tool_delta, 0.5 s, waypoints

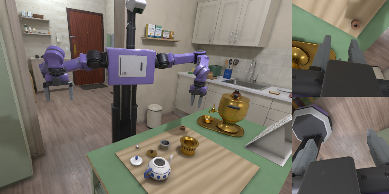R -419 294 730, 0 100 0, -94 0 -34, 94. L 338 351 895, 1 100 1, -84 1 54, 35. Base. Camera 578, 2 34 94, 100 -6 0

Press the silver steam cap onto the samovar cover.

R500500500500500500500 L672603570499502510500 B500500500
